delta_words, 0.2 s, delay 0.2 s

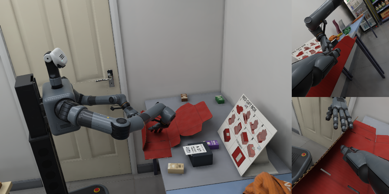R -16 968 1397, -28 92 -27, -16 23 96, 28, tips 58 103 74, 33 143 96, 6 152 102, -22 146 95. L -158 969 1589, 23 94 -25, -62 34 71, 28, tips 58 -103 74, 33 -143 96, 6 -153 101, -22 -148 92. Base. Camera 1770, -4 43 90, 100 8 0

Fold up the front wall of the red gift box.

R left 17 down 13 near 7 tipnear 6 cw 4 tipright 12 close 15t500500500i500500500m500484514r500497504 L right 29 up 20 away 64 tipnear 4 ccw 5 tipright 8 close 1i500500499m500501501r500504505
